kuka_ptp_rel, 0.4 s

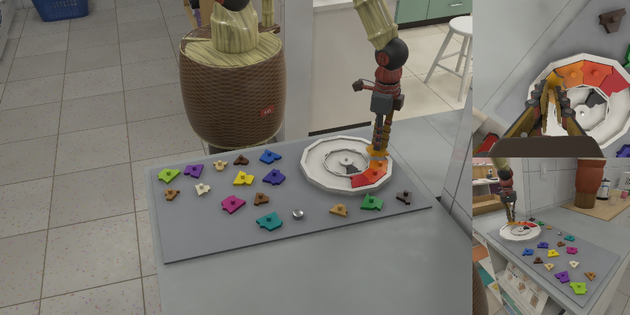R joints -7 30 28 87 0 35 -15, 627 76 74, 0 0 -100, 37 -93 0, 10. Torso joints 316. Base. Camera 1355 -893 922, -67 44 -60, 58 81 -6

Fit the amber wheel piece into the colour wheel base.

PTP_REL {A1 -0.04, A2 0.18, A3 0.09, A4 -0.05, A5 -0.02, A6 -0.22, A7 0.06}
GRIP(6.5)
